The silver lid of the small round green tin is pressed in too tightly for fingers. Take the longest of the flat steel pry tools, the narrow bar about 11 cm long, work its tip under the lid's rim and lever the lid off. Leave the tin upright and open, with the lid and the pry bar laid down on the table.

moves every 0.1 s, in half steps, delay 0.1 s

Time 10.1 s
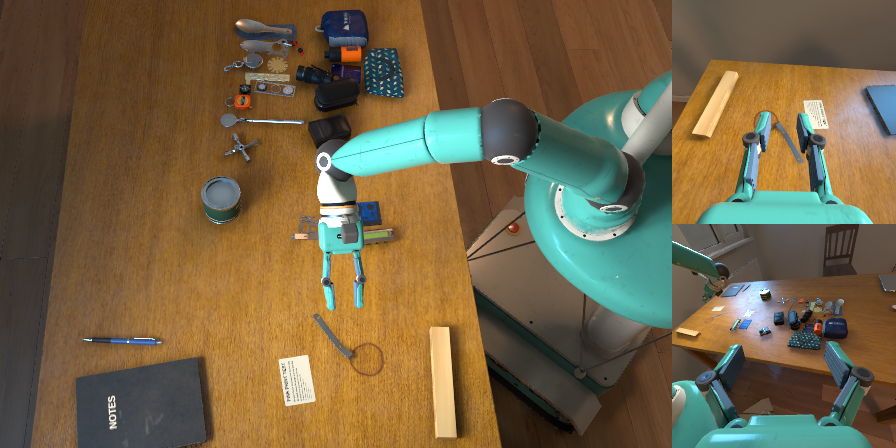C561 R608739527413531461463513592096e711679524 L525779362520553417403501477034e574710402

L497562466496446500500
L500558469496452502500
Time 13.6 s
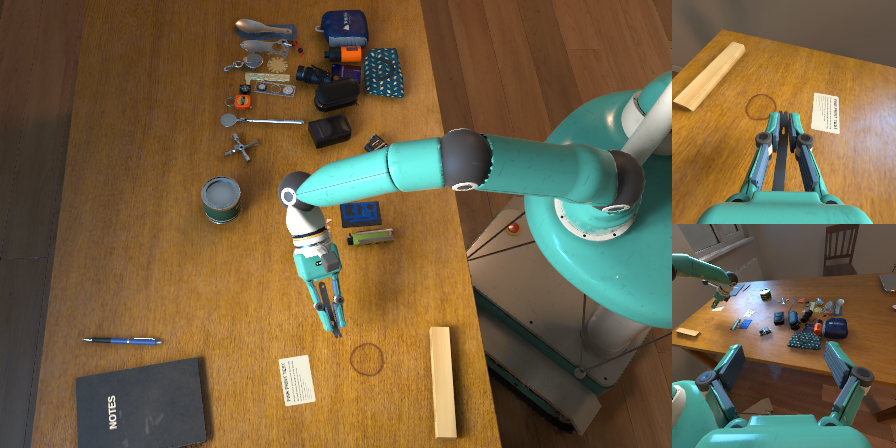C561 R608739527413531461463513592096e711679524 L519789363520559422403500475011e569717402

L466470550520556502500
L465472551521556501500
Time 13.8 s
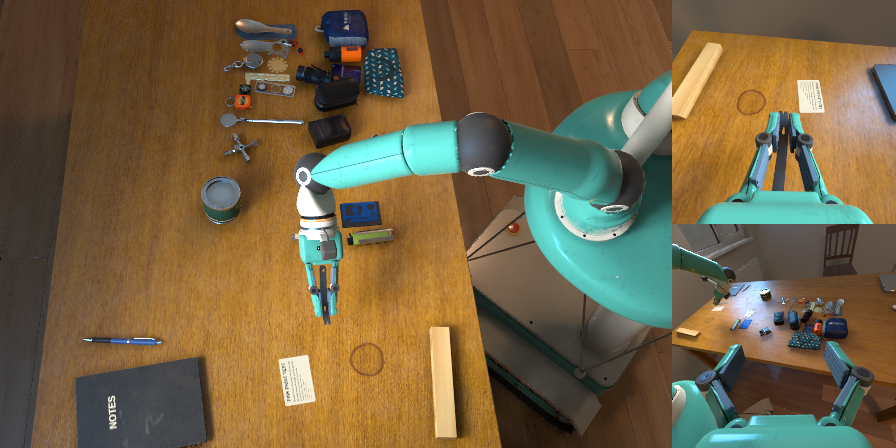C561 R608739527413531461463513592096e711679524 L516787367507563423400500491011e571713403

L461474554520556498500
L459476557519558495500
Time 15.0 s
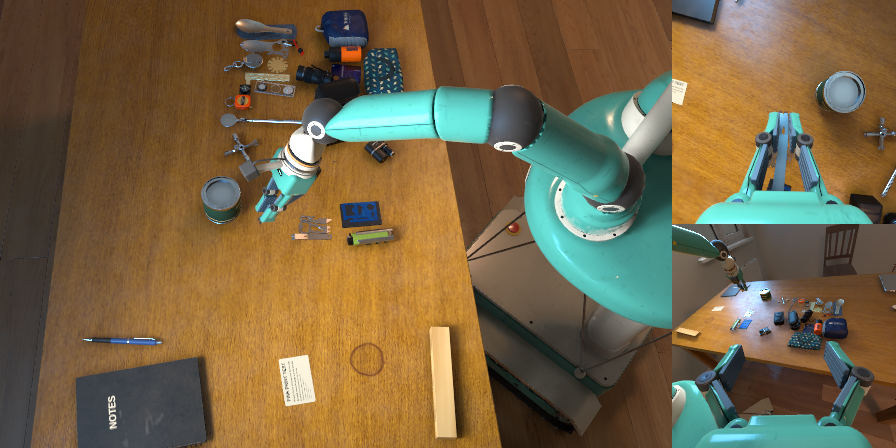C561 R608739527413531461463513592096e711679524 L489778409460590481462502593011e580701406

L461506565503554483500
L467512555502550485500
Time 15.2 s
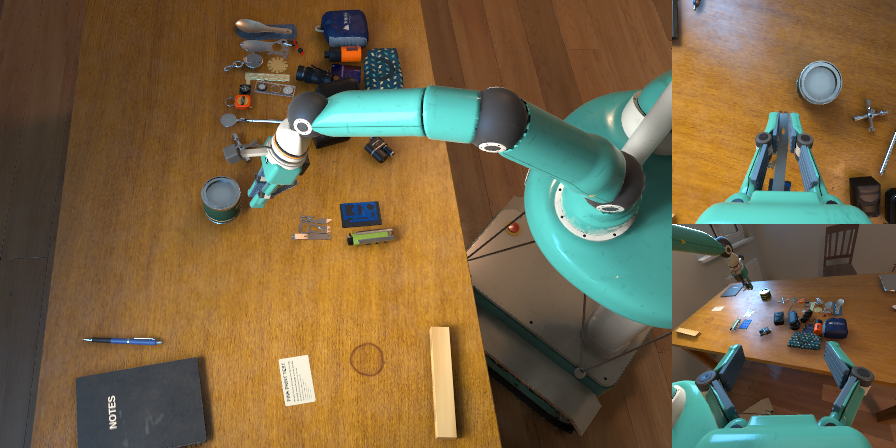C561 R608739527413531461463513592096e711679524 L483779419464593492487503599011e573709410

L474516543501542487500
L482520531501530491500
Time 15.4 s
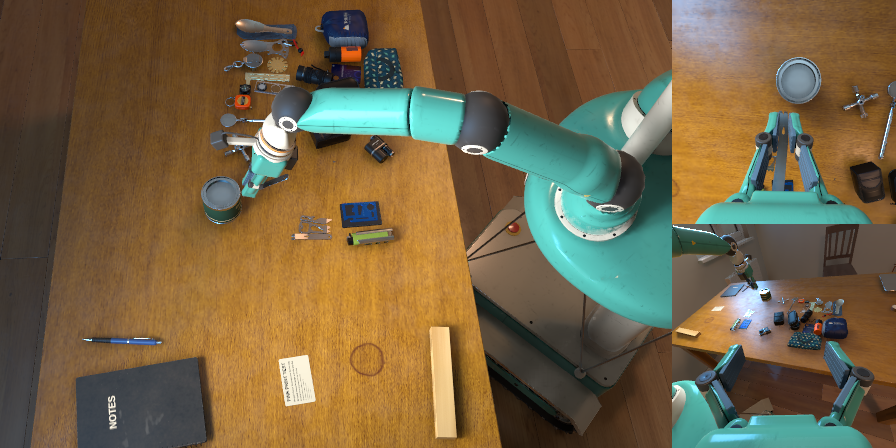C561 R608739527413531461463513592096e711679524 L481780423467594497500503600011e571712412

L489522519500516496500
L495512509
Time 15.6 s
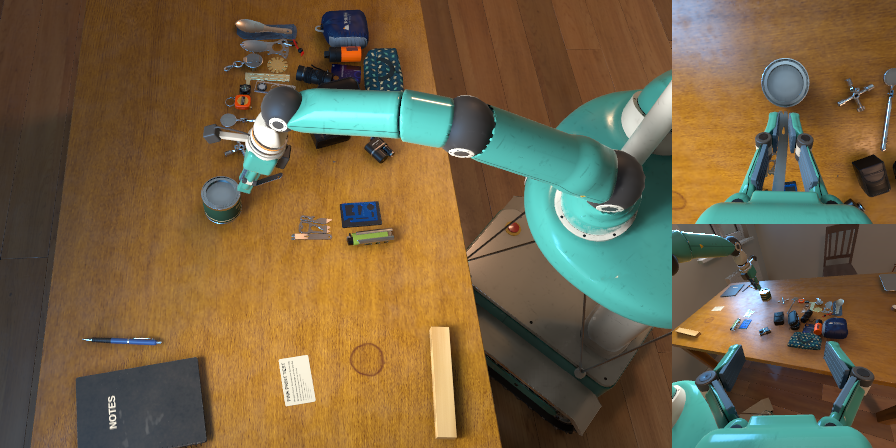C561 R608739527413531461463513592096e711679524 L479783426470595500509503600011e568718414

L499502502500502500500
hold
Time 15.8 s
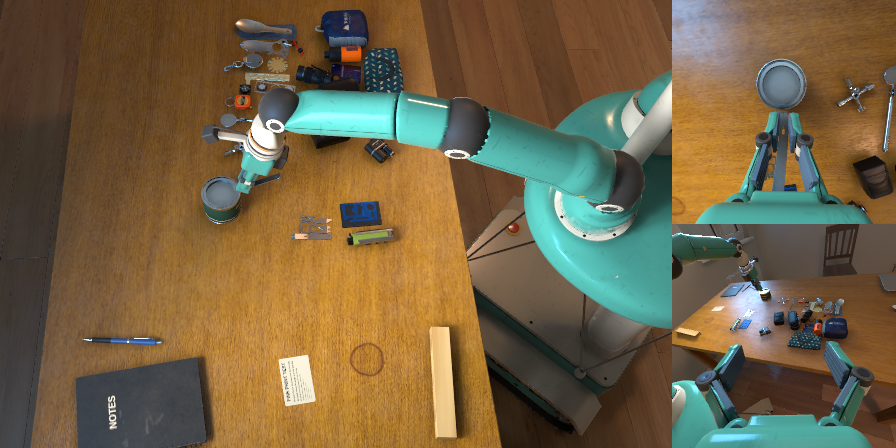C561 R608739527413531461463513592096e711679524 L479784426470596501510503599011e566720415

L501498498
hold
hold
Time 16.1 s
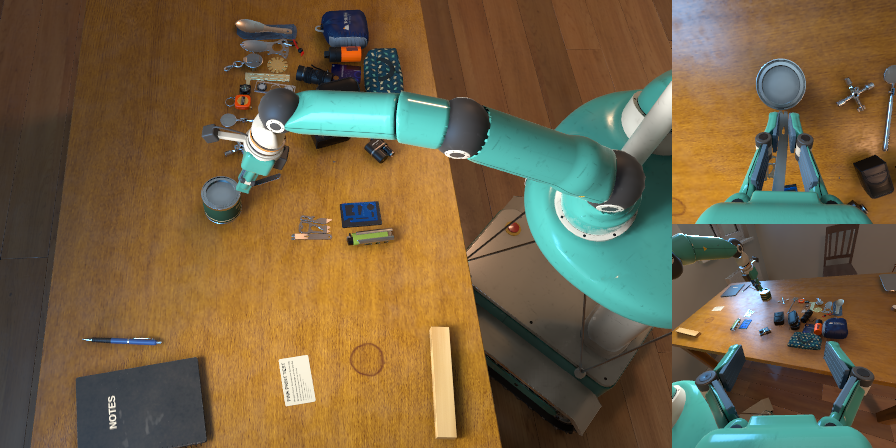C561 R608739527413531461463513592096e711679524 L479784426471596501511503599011e566720415

L494500494499500495500
L490506489498500492500
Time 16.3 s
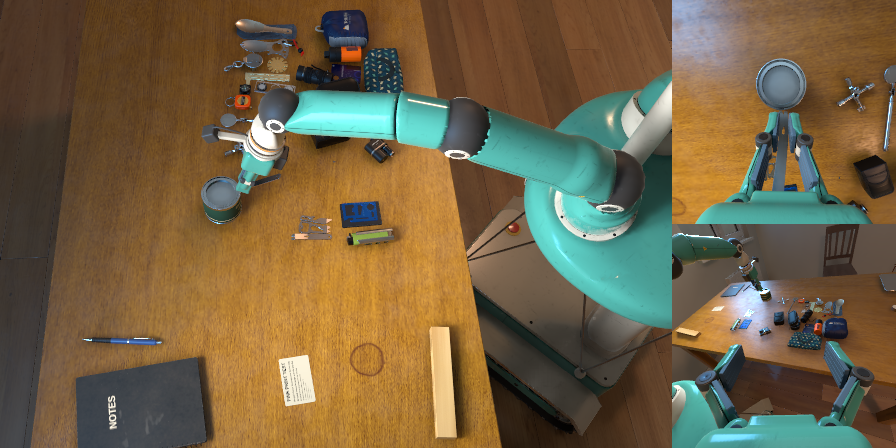C561 R608739527413531461463513592096e711679524 L479784426471596501511503599011e566720415

L493510491
L498506496
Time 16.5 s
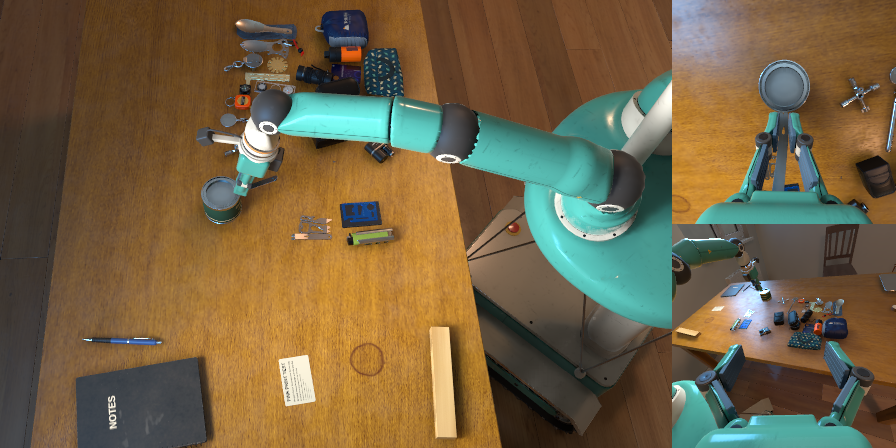C561 R608739527413531461463513592096e711679524 L477785425474597500511503599011e564725416

L501502498500500500500
L500504500
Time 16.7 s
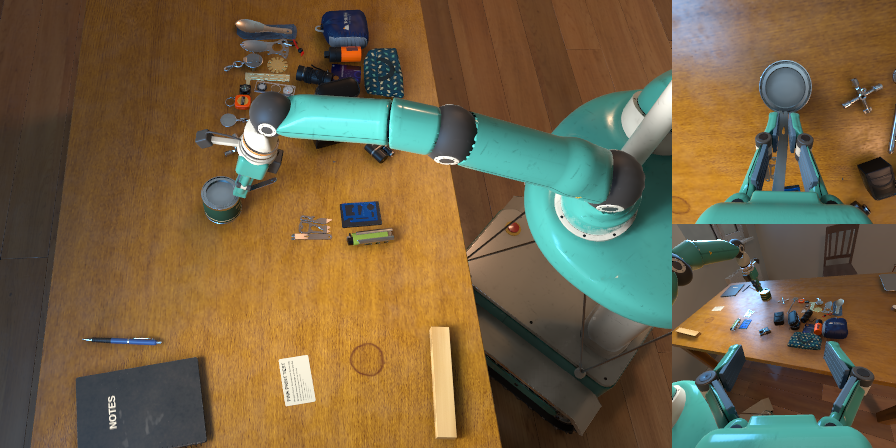C561 R608739527413531461463513592096e711679524 L477786425474597500511503599011e564726416

L500504500
L502502501
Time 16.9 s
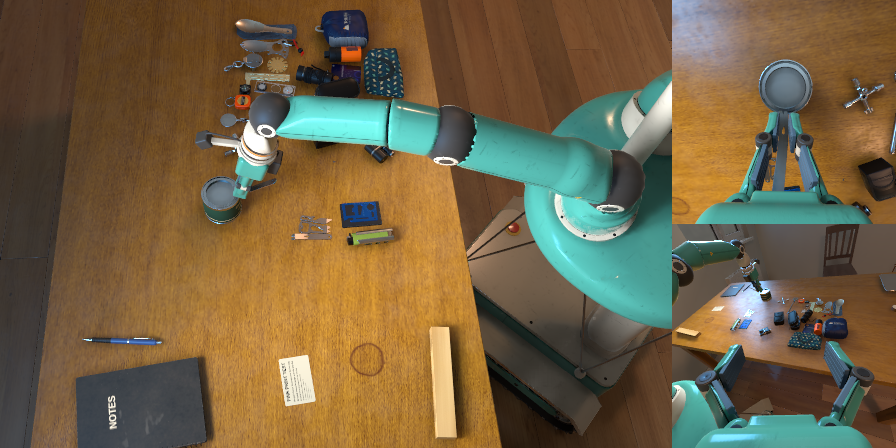C561 R608739527413531461463513592096e711679524 L477787425475597500511503599011e563727416

L501500498
L500502500
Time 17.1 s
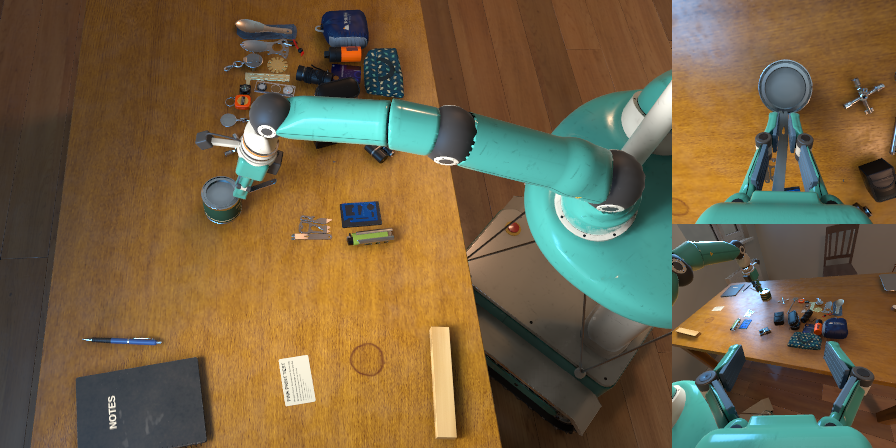C561 R608739527413531461463513592096e711679524 L477787425474597500511503599011e563727416

hold
hold
L502498501
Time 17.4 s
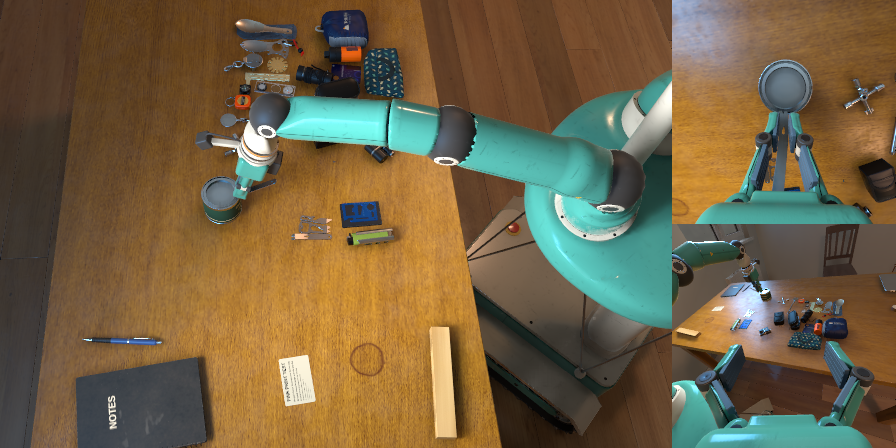C561 R608739527413531461463513592096e711679524 L477787425474597500511503599011e563727416

L502494501
L502494501
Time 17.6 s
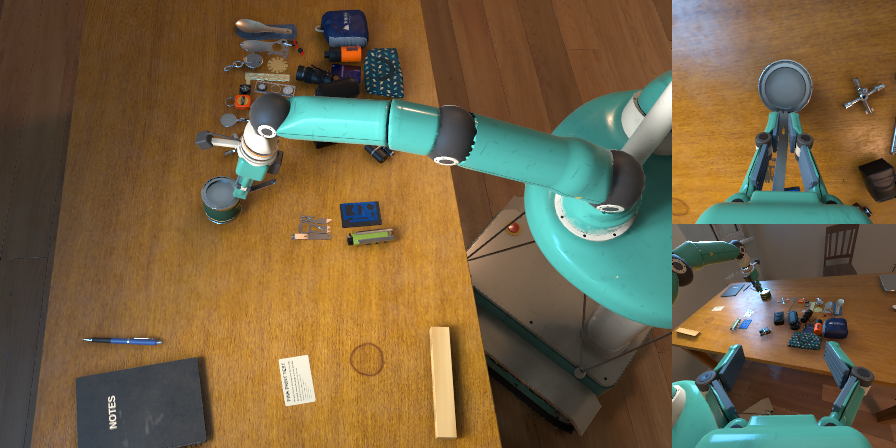C561 R608739527413531461463513592096e711679524 L477787425474597500511503599011e563727416

L503494499
L503498499
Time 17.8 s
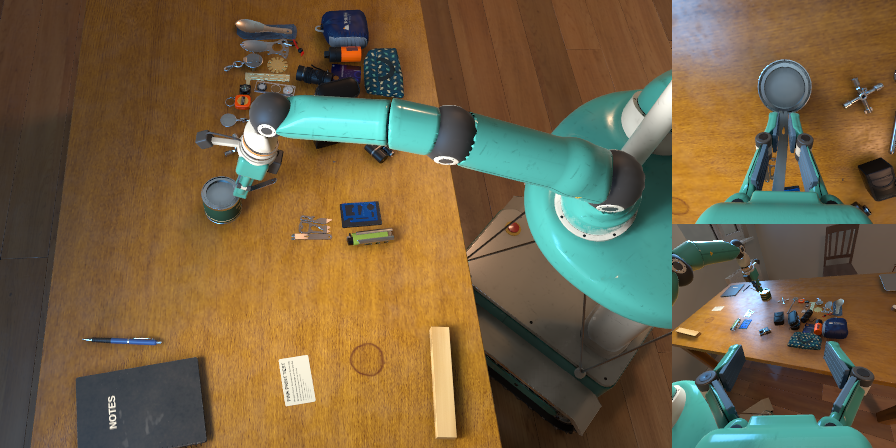C561 R608739527413531461463513592096e711679524 L477787425475597500511503599011e563727416

hold
L500502500
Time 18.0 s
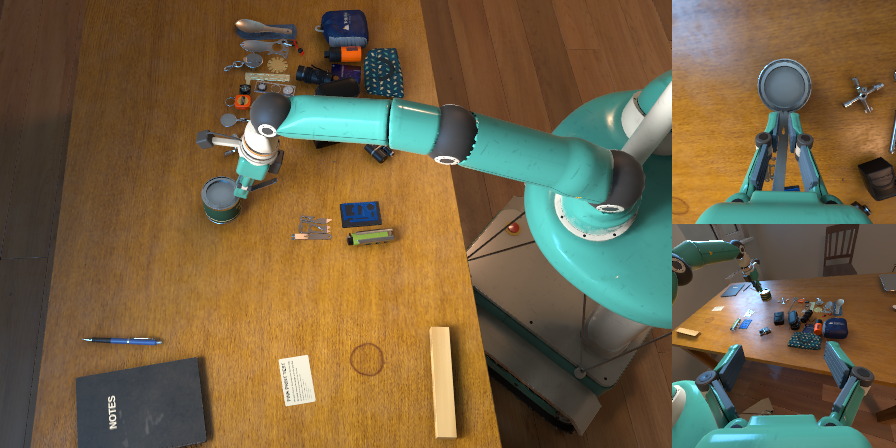C561 R608739527413531461463513592096e711679524 L478787425474597500511503599011e564726416

L500502500
L500502500
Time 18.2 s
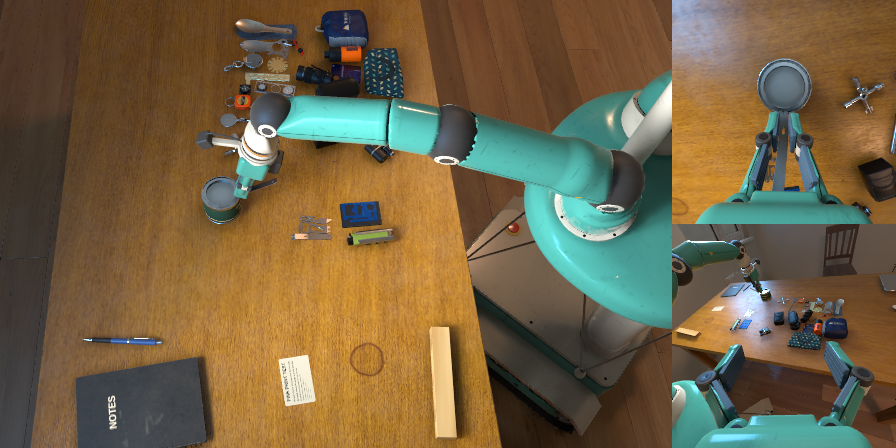C561 R608739527413531461463513592096e711679524 L477787425474597500511503599011e564726416

L498502499
hold
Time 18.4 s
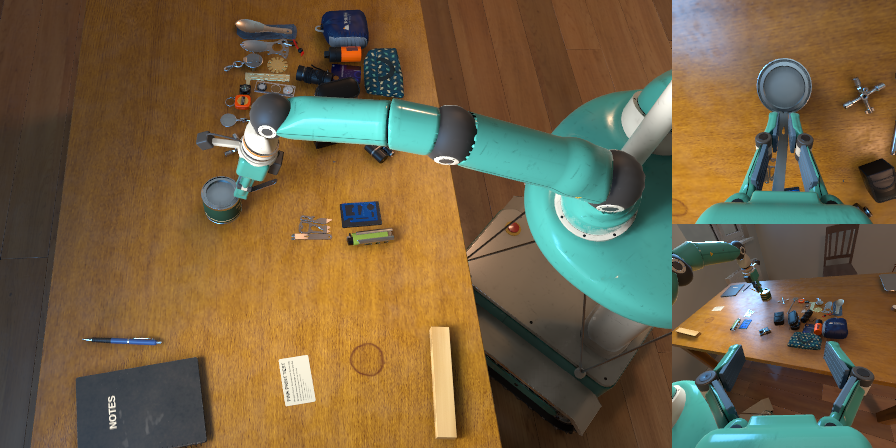C561 R608739527413531461463513592096e711679524 L477788425474597500511503599011e563727416

hold
hold
L503506499
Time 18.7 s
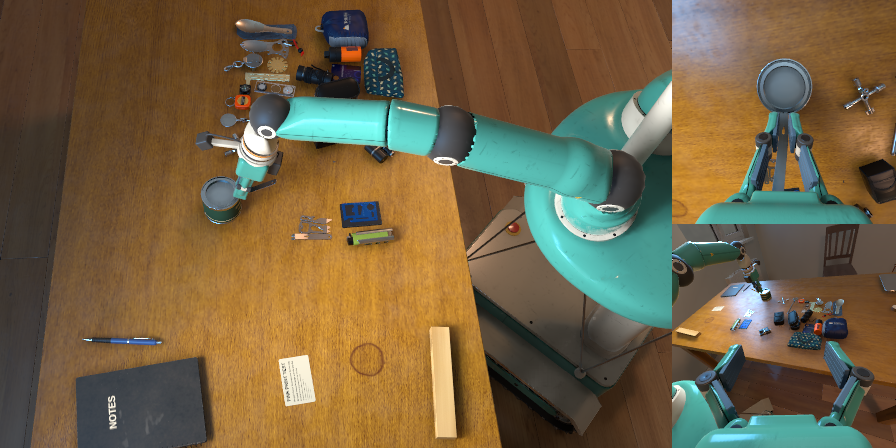C561 R608739527413531461463513592096e711679524 L477788425474597500511503599011e563727416

L503514499
L503522499
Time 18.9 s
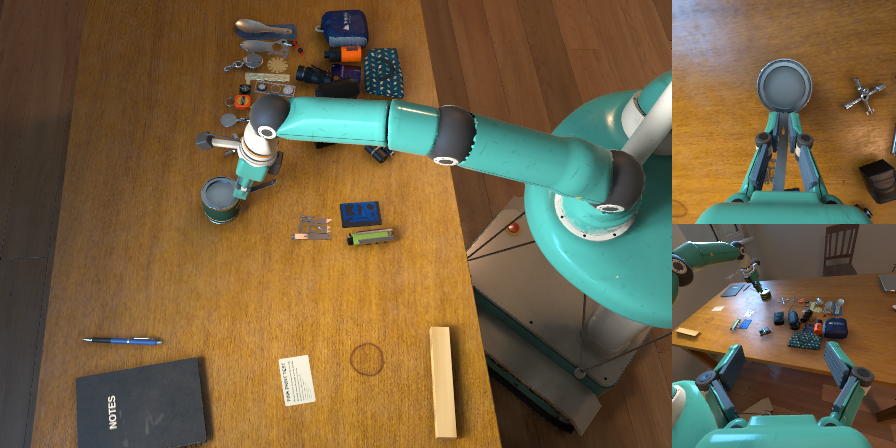C561 R608739527413531461463513592096e711679524 L477788425474596500511503599011e564726416

L500528500
L497530501
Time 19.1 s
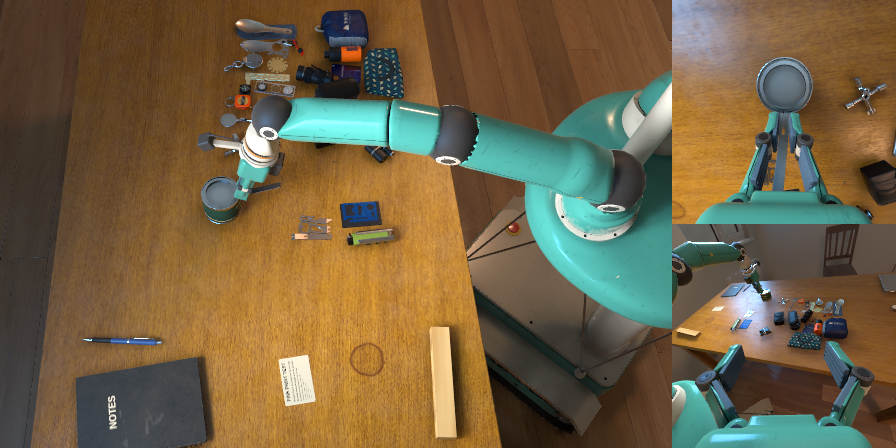C561 R608739527413531461463513592096e711679524 L478789425474596500511503599012e563727416

L495526501
L496524500500500500500
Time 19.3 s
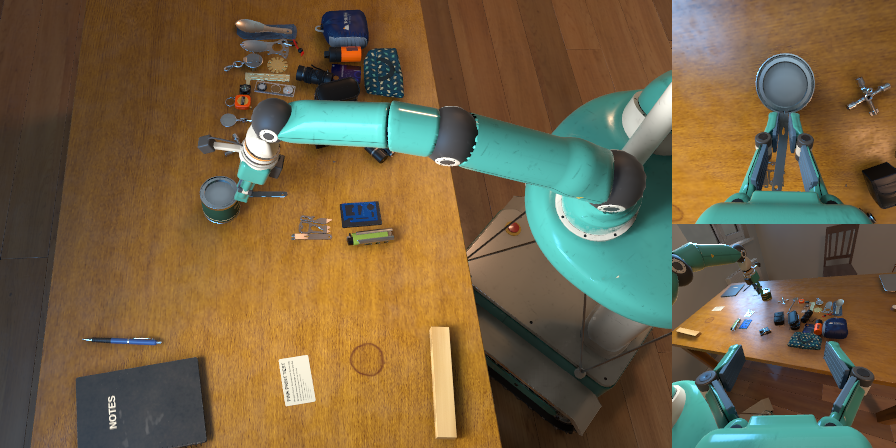C561 R608739527413531461463513592096e711679524 L477791425474596500511503599012e563727416

L496522500501500505500
L496520500501500510500
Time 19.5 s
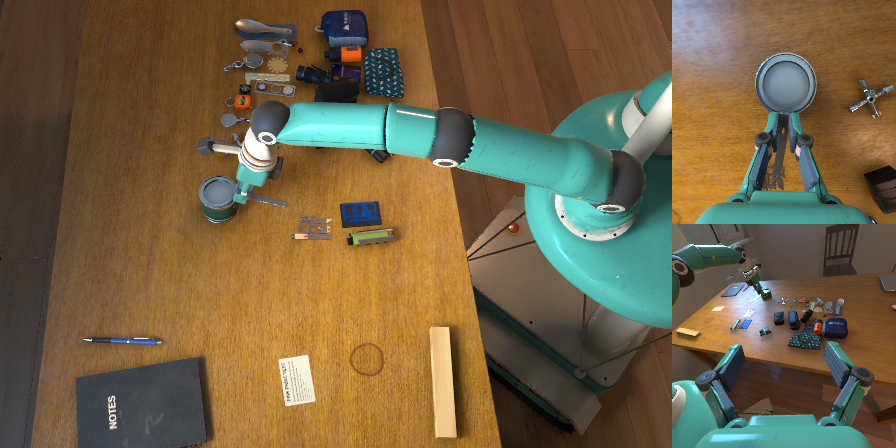C561 R608739527413531461463513592096e711679524 L477792425473596500511503599012e563728416

L497520501502500513500
hold
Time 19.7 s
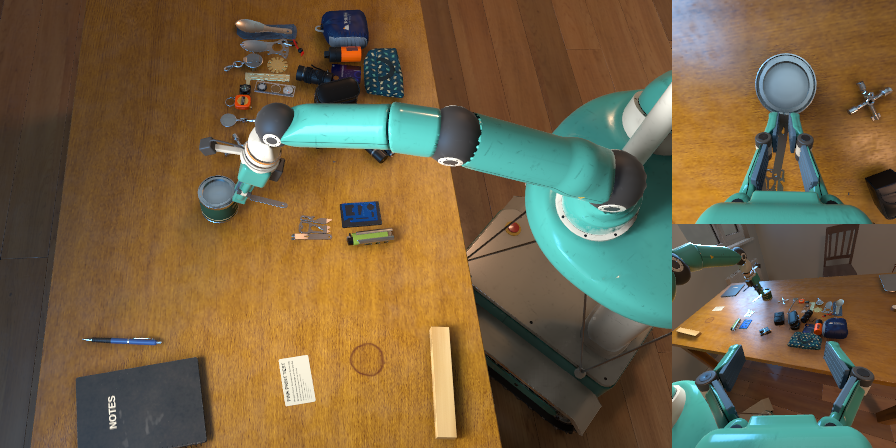C561 R608739527413531461463513592096e711679524 L476792425467594501511503599011e565722414

hold
hold
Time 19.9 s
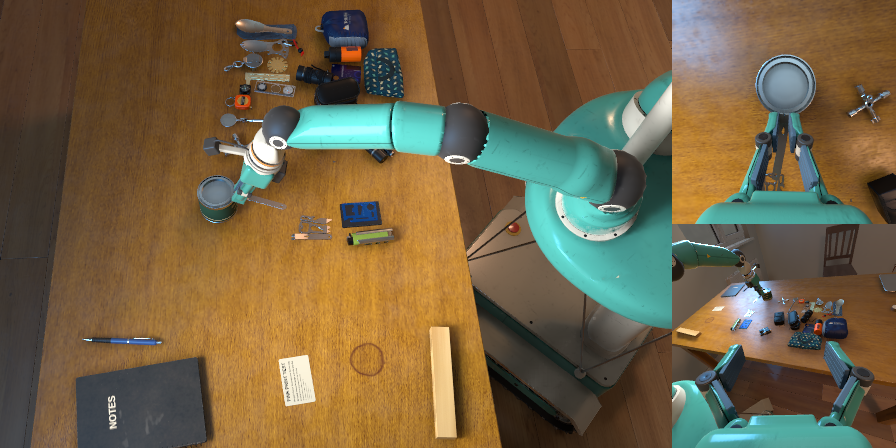C561 R608739527413531461463513592096e711679524 L476792425464593501510503599011e566721413

L500510500500500500500
L500502500
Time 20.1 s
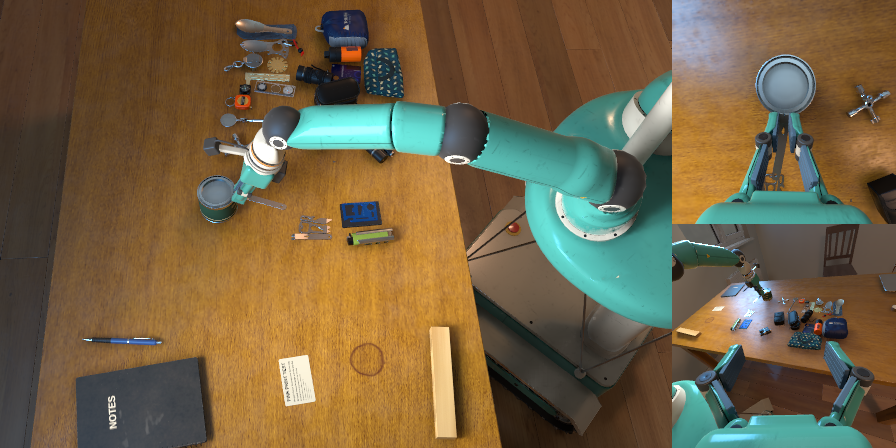C561 R608739527413531461463513592096e711679524 L476792425464593501510502599011e566721413

L500496500
L500494500
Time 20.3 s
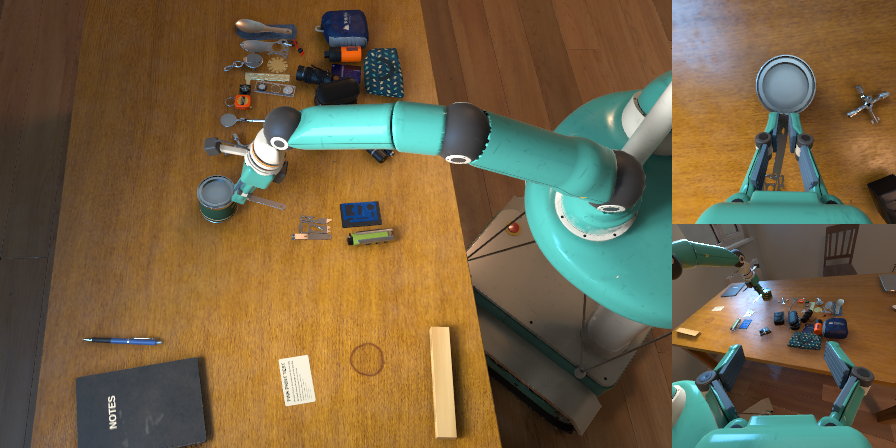C561 R608739527413531461463513592096e711679524 L476792425464593502510502599011e566720413

hold
L503496499
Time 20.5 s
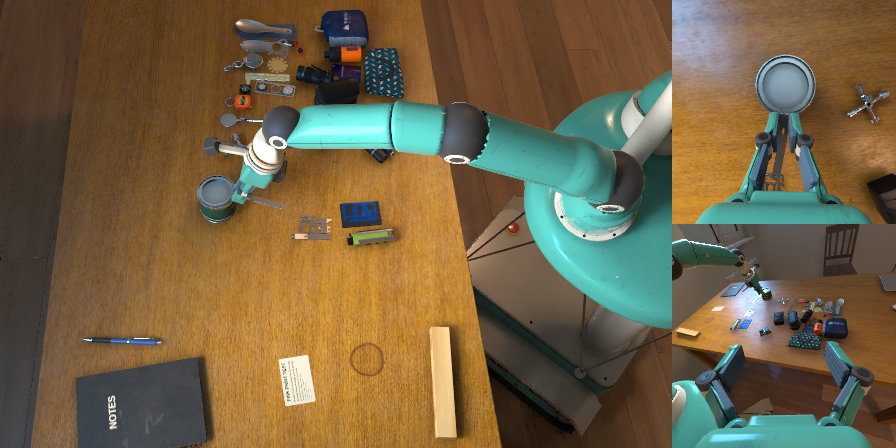C561 R608739527413531461463513592096e711679524 L476792425464593501510502599011e566721413

L505498499
L505496499
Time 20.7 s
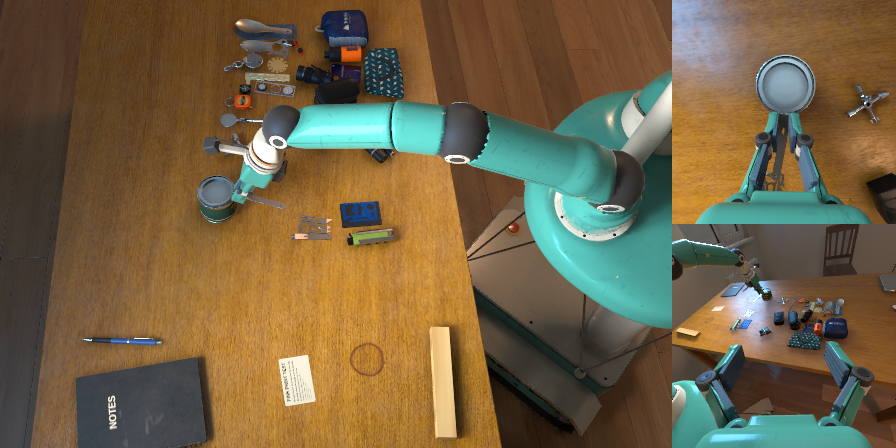C561 R608739527413531461463513592096e711679524 L476792425464593501510502599011e566720413

L508492498
L513486501
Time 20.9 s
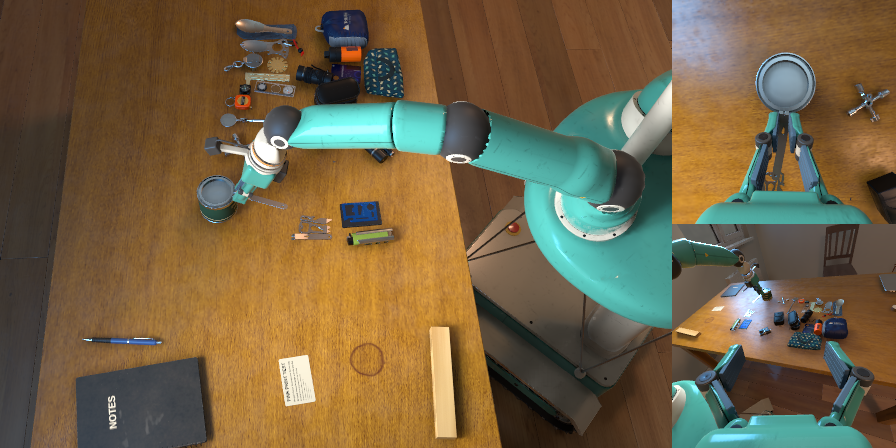C561 R608739527413531461463513592096e711679524 L477792425464593501510502599011e567720413

L524482514500502500500
L530484532501504498500
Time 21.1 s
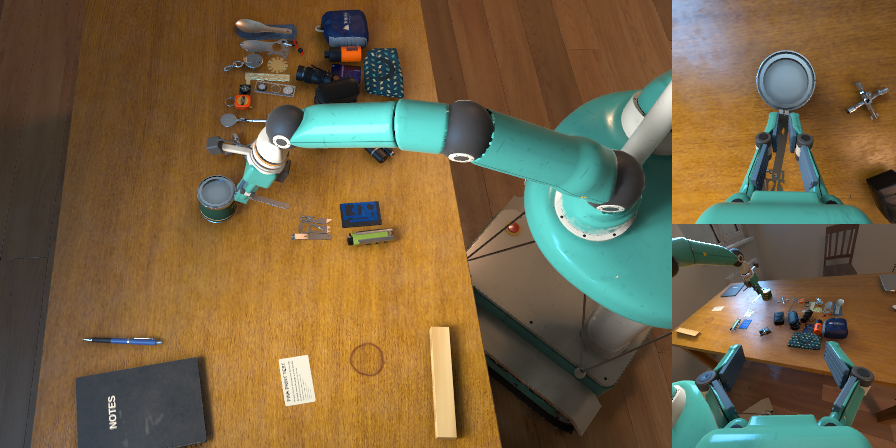C561 R608739527413531461463513592096e711679524 L478791425464593501510503599011e568718412

L518500552503502502500
L503522565504500505500
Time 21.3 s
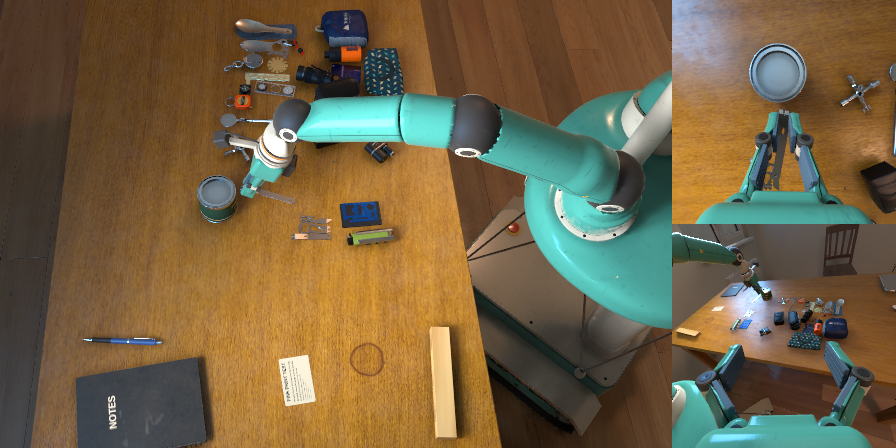C561 R608739527413531461463513592096e711679524 L481789429464593502512502599011e570714413

L496542558
L493552540503498502500
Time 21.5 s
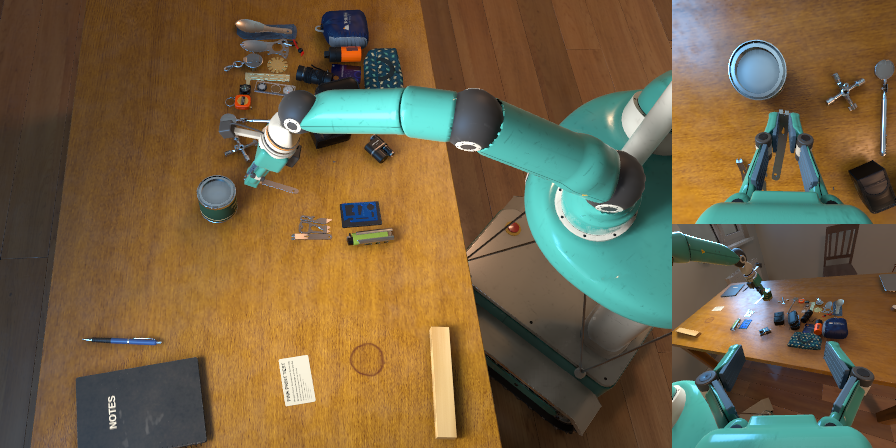C561 R608739527413531461463513592096e711679524 L482791436463593504512501599011e569714415

L495550520503496499500
L499542506
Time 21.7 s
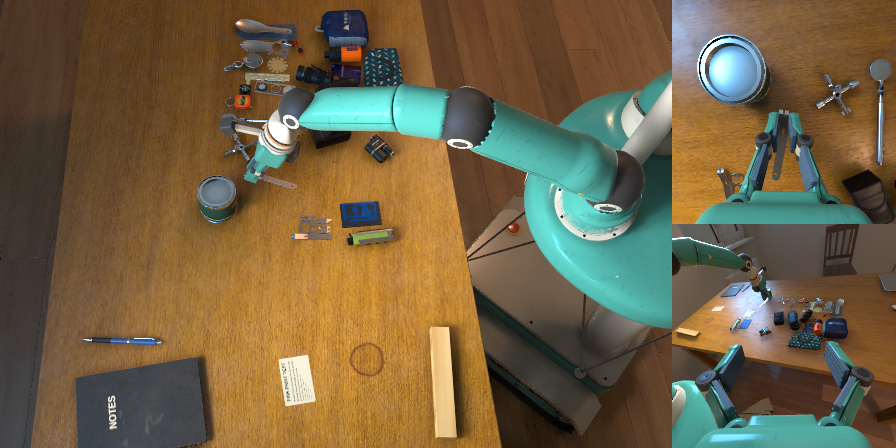C561 R608739527413531461463513592096e711679524 L481799441463593504511500599011e566720419

L500526500499500497500
L501514498499500497510
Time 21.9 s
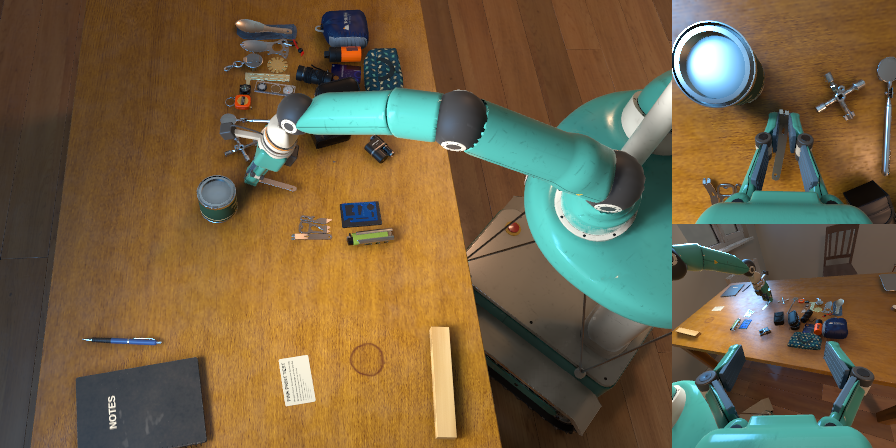C561 R608739527413531461463513592096e711679524 L481802441463593504510500599011e566721419

L501504498
L503502499
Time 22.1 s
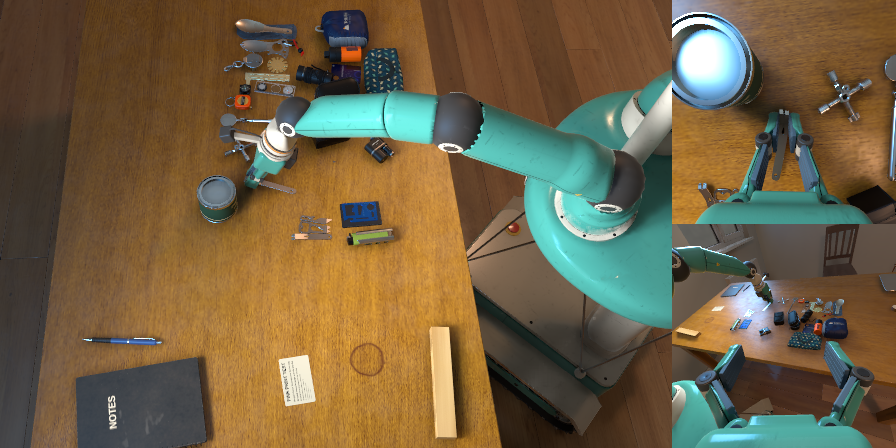C561 R608739527413531461463513592096e711679524 L481804441464593504510500599012e565723419

hold
hold
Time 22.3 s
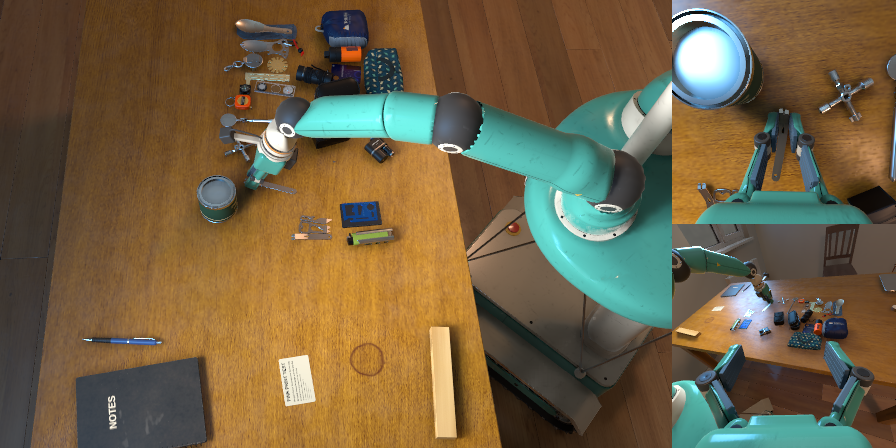C561 R608739527413531461463513592096e711679524 L481805441464593504510500599018e565723419

L500496500
hold
hold
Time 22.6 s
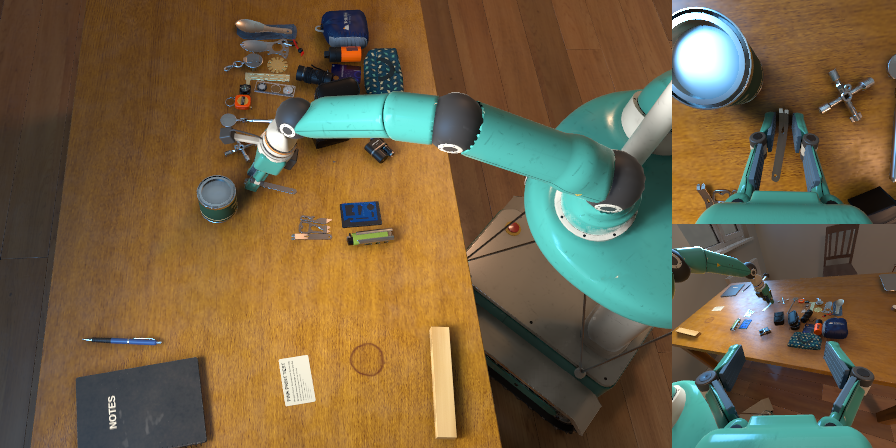C561 R608739527413531461463513592096e711679524 L481805441464593504510500599022e565723419

hold
L500486500
L501470498
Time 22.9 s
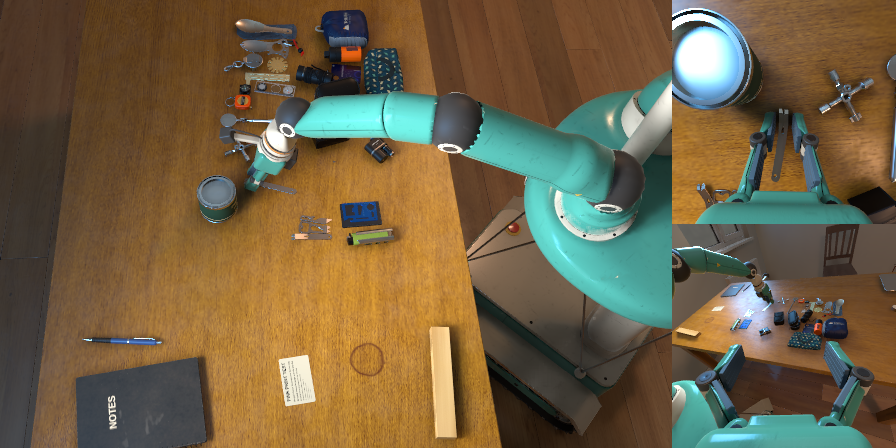C561 R608739527413531461463513592096e711679524 L481805441464593504510500599022e565722419

L501446498501500505500
L498430496502500508492
